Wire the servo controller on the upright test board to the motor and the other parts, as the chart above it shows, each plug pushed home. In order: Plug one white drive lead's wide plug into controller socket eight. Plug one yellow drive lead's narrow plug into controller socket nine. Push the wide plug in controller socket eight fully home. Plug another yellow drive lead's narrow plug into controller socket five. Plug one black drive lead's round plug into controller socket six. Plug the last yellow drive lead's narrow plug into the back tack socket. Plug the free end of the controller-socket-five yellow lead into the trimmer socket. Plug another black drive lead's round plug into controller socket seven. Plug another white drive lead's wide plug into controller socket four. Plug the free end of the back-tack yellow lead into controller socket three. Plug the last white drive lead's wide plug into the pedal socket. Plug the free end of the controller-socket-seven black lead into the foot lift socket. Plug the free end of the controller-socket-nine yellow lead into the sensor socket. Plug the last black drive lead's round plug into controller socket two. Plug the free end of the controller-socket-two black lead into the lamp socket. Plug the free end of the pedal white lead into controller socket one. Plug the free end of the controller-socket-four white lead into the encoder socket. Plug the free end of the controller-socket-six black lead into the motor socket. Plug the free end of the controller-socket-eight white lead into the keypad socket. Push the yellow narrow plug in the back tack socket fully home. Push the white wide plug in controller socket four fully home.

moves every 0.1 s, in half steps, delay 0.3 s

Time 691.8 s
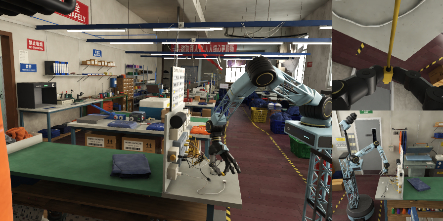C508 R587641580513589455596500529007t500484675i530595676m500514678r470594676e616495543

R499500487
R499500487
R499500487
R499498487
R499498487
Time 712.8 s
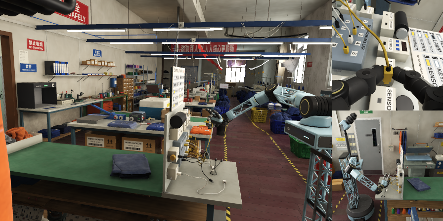C508 R588593713435494424512401498007t500484675i530595676m500514678r470594677e716532717

R450500511
R444500511
R446500511
R452500510498500501500
R456498510
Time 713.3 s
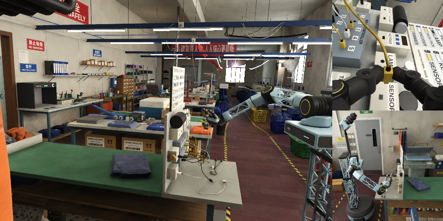C508 R578593715436493424512401499007t500484675i530595676m500514678r470594677e706537717

R460498509t500521490m500466482
R466498506
R474498505
R482500504
R490500502
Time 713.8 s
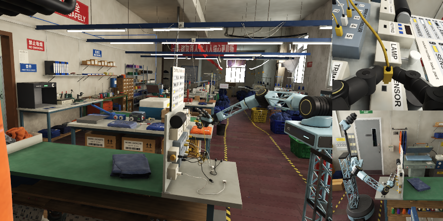C508 R566593718436492424513401500007t500484675i530595676m500514678r470594677e695542715

hold
hold
hold
hold
hold
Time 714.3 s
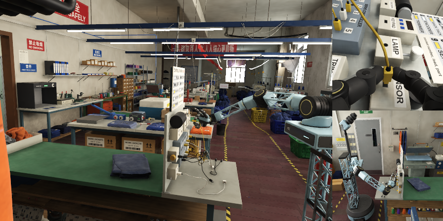C508 R564593719436492424513401500007t500484675i530595676m500514678r470594677e692543715

hold
hold
hold
hold
hold
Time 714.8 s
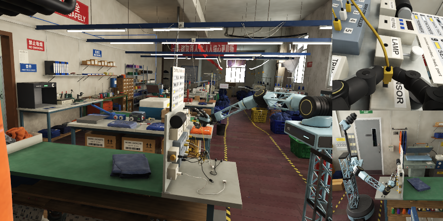C508 R564593718436492424513401500007t500484675i530595676m500514678r470594677e692543715

hold
hold
hold
hold
hold
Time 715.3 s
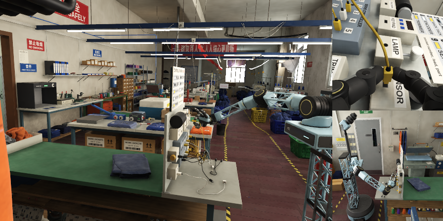C508 R564593718436492424513401500007t500484675i530595676m500514678r470594677e692543715

hold
hold
hold
hold
hold
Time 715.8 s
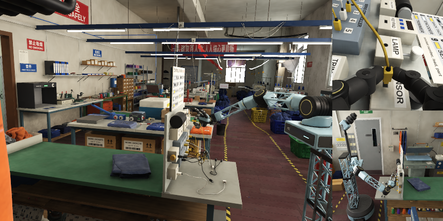C508 R564593718436492424513401500007t500484675i530595676m500514678r470594677e692543715

hold
hold
hold
hold
hold
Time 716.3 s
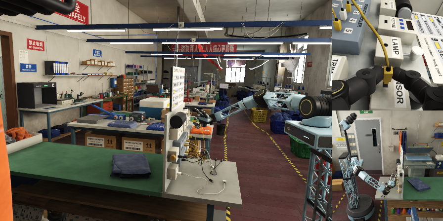C508 R564593718436492424513401500007t500484675i530595676m500514678r470594677e692543715

hold
hold
hold
hold
hold
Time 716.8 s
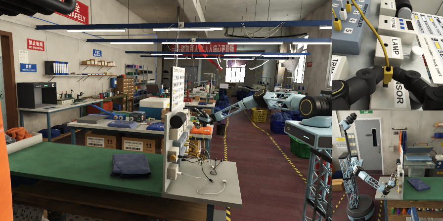C508 R564593718436492424513401500007t500484675i530595676m500514678r470594677e692543715

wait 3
R496498500502498499500
R491498500
R487498499500498500500
R489498500500498500500
R490498502500498500500
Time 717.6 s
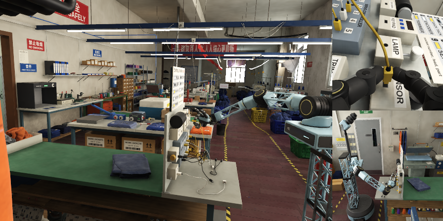C508 R563593719436493423512401499007t500484675i530595676m500514678r470594677e691543714

R490498502500498500500
R489500500
R490500502
R492500501
R492498501
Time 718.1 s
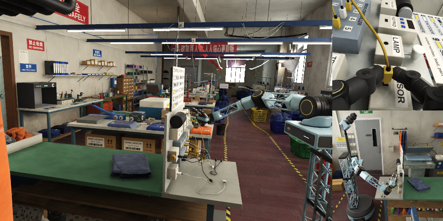C508 R560593719438493422512401499007t500484675i530595676m500514678r470594677e687545713

R492498501
R492498501
R492500501
R489500500
R487500501
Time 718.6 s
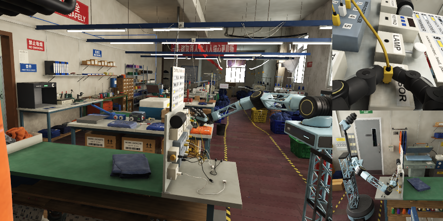C508 R559593719438493422512401500007t500484675i530595676m500514678r470594677e685546713

R500500500
hold
R499500498
hold
hold
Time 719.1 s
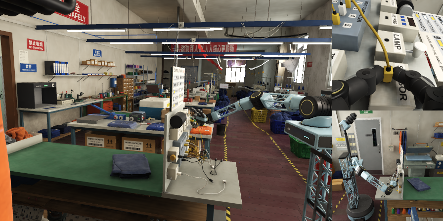C508 R558593719438492422513401500007t500484675i530595676m500514678r470594677e685546713

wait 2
R496498500
R494498501
R492498501
R489498500
R487498501
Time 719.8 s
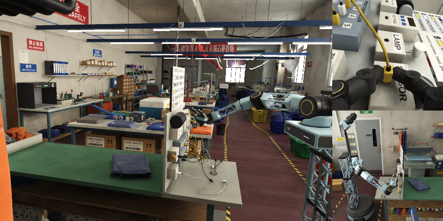C508 R558593719438492422512401500007t500484675i530595676m500514678r470594677e685546713

R487498501
R486498502
R484498503
R499500498500500500500
hold
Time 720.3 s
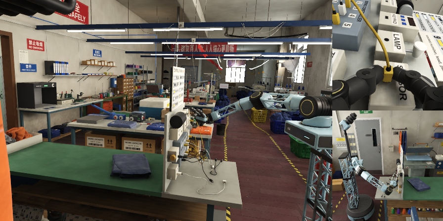C508 R558593720438492422512401500007t500484675i530595676m500514678r470594677e684547712

hold
hold
hold
hold
R496498500
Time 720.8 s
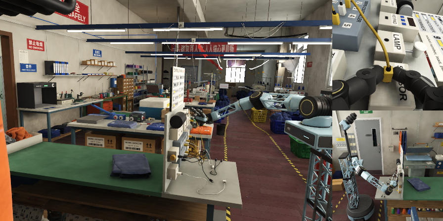C508 R558593719438492422512401500007t500484675i530595676m500514678r470594677e684547712

R493498499
R491498500500502500500
R489496500
hold
R487498501
R486498502
R484496503
R499500498
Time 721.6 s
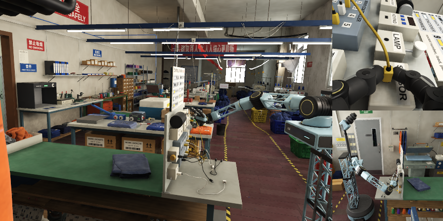C508 R558593719438492422512401500007t500484675i530595676m500514678r470594677e684547712

R504500498
hold
hold
hold
R502500499
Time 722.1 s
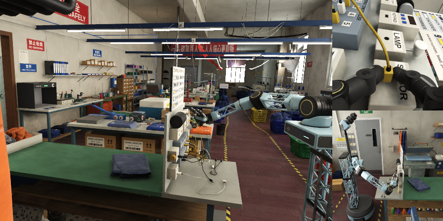C508 R557593719437492422512401500007t500484675i530595676m500514678r470594677e684546712

R502498499
R497496499
R494498501
R492498501
R490498502
R490498502
R490498502
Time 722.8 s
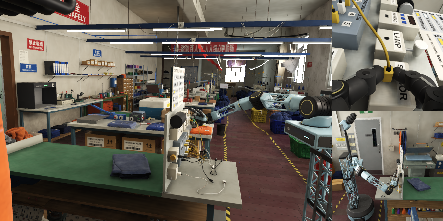C508 R557593720438492422512401500007t500484675i530595676m500514678r470594677e683547712

hold
R490498502
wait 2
R496498500
R502498499t500516493m500474487
R502498499t500506498m500491497
Rt500499500m500500501
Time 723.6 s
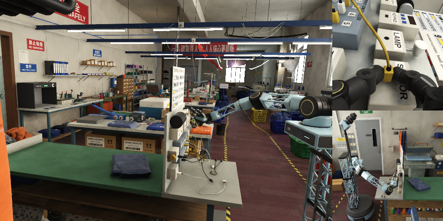C508 R557593720438493422512401500007t500484675i530595676m500514678r470594677e683547712

R501498497m500501500
hold
Rt500500499m500500499
Rt500498499m500502499
Rt500493500i500510495m500507499r500510495
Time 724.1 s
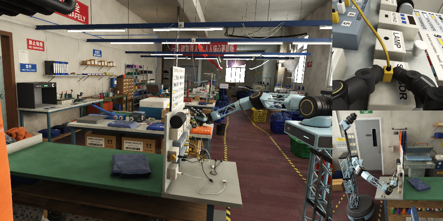C508 R557593720437492422512401500011t500482676i530595676m500516679r470594677e684546712

Rt500491500i500517491m500508499r500518490
Rt500494500i500520488m500505500r500523486
Rt500498500i500516489
R508500499i500512490r500512491
R514500496i500509493r500507494
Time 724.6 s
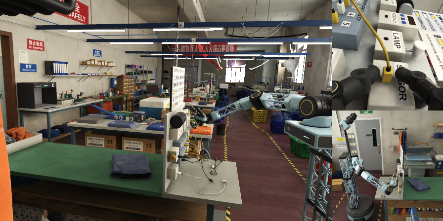C508 R557593719438492422512401500025t500475675i530607670m500523677r470607670e684546712

R518498496i500506495
R517498495r500502498
R512500497r500502498
Rr500503497
hold
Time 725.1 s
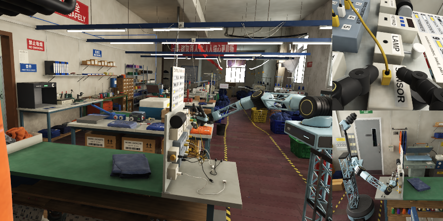C508 R560592719437492422512401500026t500474675i530624658m500524678r470622659e687545713

hold
R506500504
R513500510
R523500514
R533498516
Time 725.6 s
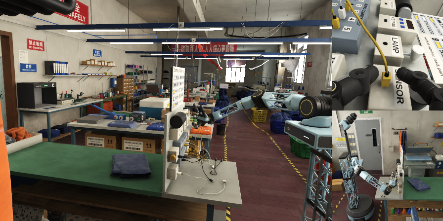C508 R561593719437492422512401500026t500474675i530624657m500524678r470622659e689544714

R546498515
R554500509502498499500
R560500502502492499500
R562498497503486501500
R561498491503480501500
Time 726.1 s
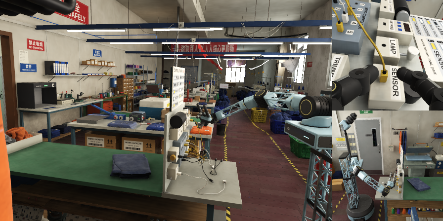C508 R571593722438493422512401499026t500474675i530624657m500524678r470622659e696542715

R558498488502478499500
R545498489502480499500
R533498490502484499500t500497500m500503500
R522492490505488498500t500494500m500506500
R518482490512490497500t500491500m500509500
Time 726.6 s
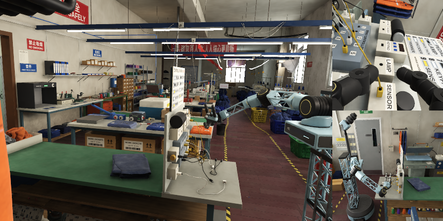C508 R587592720450494414512401499026t500474675i530624657m500524678r470622659e700540716

R517472488523492492500t500489500m500511500
R515468485532492488500t500488500m500511500
R514468481540494487500t500488500m500512500r500504496e516390486
R511470480546494486500t500488500m500511500e515380478
R510470474554494483500t500488500m500512500e522372471
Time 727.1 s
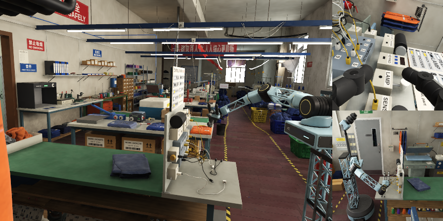C508 R592588718457510410507401485050t500463676i530624657m500536678r470622659e702526715

R510470463561494480500t500487500m500512500e534368463
R509474457567496477500t500487500m500512500e539368455
R510478452570496476500t500487500m500511500e531370445
R506488449570496476500t500488500m500511500e517376438
R505496447570496476500t500488500m500511500e502386434
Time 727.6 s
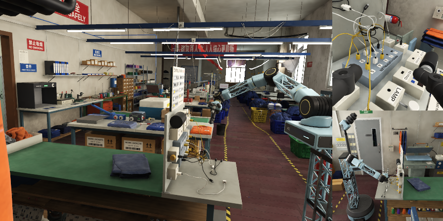C508 R595582710466559427495421439086t500445676i530624657m500554678r470622659e710494707

R507502451562498477500t500487500m500511500e480392426
R505508456555500480500t500488500m500511500e457396416
R505512461547500482500m500508500e441402410
R508514464540500482500t500495500e435416413
R511514465534500483500e441434421
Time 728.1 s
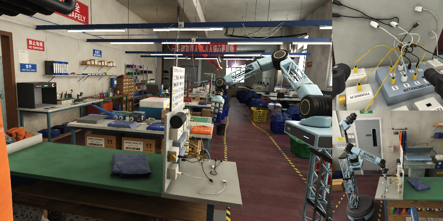C508 R597583698483595473485471406121t500427676i530624657m500571678r470622659e708464689

R513512470525502487500
R512508473515502489500
R510504474505502491500
R508502464501500493500
R510502443498502490500
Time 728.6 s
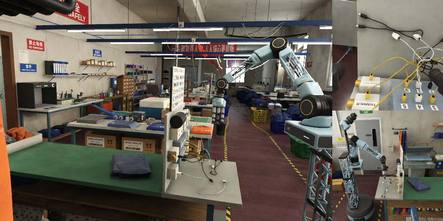C508 R600586690496600500482499402130t500422676i530625657m500575678r470622659e695449671

R514504422498502486500
R516506408497502484500
R517504403495504485500e473490473
R518504402495504485500e473494477
R517506405495502485500e469496479
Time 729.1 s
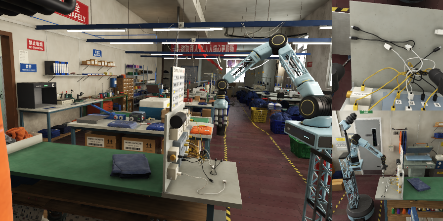C508 R604587673506600499481501402130t500422676i530624657m500575678r470622659e689445664

R515506408495502485500e468498481
R512504418496502486500e471502484
R510502443497502488500
R507502466497502493500
R504502485
